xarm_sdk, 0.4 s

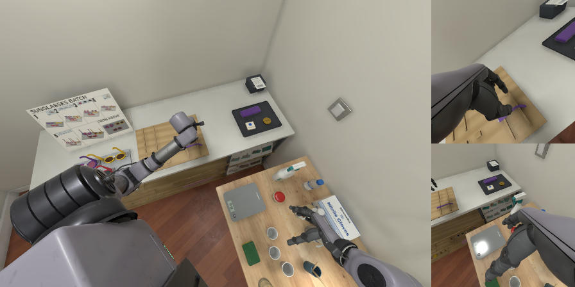R 365 -174 1144, -43 37 -82, 90 28 -34, 96, tips 15 -12 123, 26 105 124, 5 106 125, -16 106 122, -40 102 103. L 404 415 1005, 0 -23 -97, -55 -81 19, 14, tips 15 -26 124, 22 -67 126, 5 -44 74, -11 -40 66, -27 -38 59. Base. Head 46 65. Camera 202 43 1727, 29 30 -91, 71 -70 0
right.set_servo_cartesian([365.0, -173.8, 1144.0, -157.6, -27.1, 96.8])
right.set_gripper_position(850)
right.move_thumb(15.0, -12.1, 123.1)
right.move_index(25.9, 105.4, 124.4)
right.move_middle(5.0, 106.3, 125.3)
right.move_ring(-16.1, 106.2, 121.7)
right.move_little(-39.7, 102.0, 103.2)
left.set_servo_cartesian([404.4, 414.7, 1005.2, 168.9, -7.3, -32.8])
left.set_gripper_position(127)
left.move_thumb(14.9, -26.1, 124.5)
left.move_index(22.3, -67.3, 125.8)
left.move_middle(5.0, -43.5, 74.0)
left.move_ring(-11.3, -40.2, 65.9)
left.move_little(-27.1, -37.9, 59.3)
base.move(0.0, 0.0, 0.0)
head.move(45.5, 65.1)

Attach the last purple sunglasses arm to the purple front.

right.set_servo_cartesian([364.9, -173.8, 1144.0, -157.6, -27.1, 96.8])
right.move_thumb(15.0, -12.0, 123.1)
right.move_ring(-16.1, 106.2, 121.8)
left.set_servo_cartesian([375.3, 432.1, 1002.1, 174.9, 8.1, -26.3])
left.move_thumb(14.8, -26.0, 124.3)
left.move_index(22.2, -67.4, 125.2)
left.move_middle(5.0, -43.7, 73.6)
left.move_ring(-11.5, -40.3, 65.9)
left.move_little(-27.3, -37.9, 58.7)
base.move(0.1, -0.2, 0.0)
